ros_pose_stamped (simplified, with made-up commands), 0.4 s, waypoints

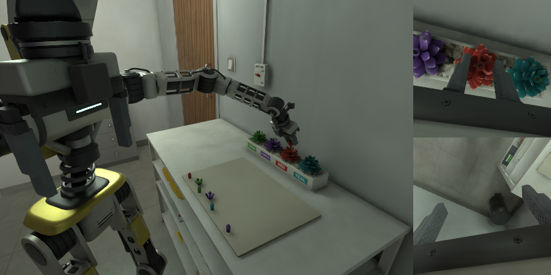R 348 -203 450, 0 0 -100, 0 100 0, 110. L 570 583 149, 35 42 -84, 76 -64 0, 33. Base. Camera 583 -373 583, -37 83 -41, 92 38 -5
right_pose: {position: {x: 0.3485, y: -0.2033, z: 0.4504}, orientation: {x: 0.000, y: 1.000, z: 0.000, w: 0.000}}
right_gripper: {position: 0.1100}
left_pose: {position: {x: 0.5703, y: 0.5828, z: 0.1487}, orientation: {x: -0.869, y: -0.404, z: -0.259, w: 0.121}}
left_gripper: {position: 0.0333}
base: {forward: 0.0000, left: 0.0000, turn_left: 0.000}

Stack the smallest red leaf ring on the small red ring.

left_pose: {position: {x: 0.5713, y: 0.5832, z: 0.1412}, orientation: {x: -0.869, y: -0.403, z: -0.259, w: 0.122}}
left_gripper: {position: 0.0284}
base: {forward: 0.0001, left: -0.0001, turn_left: 0.000}
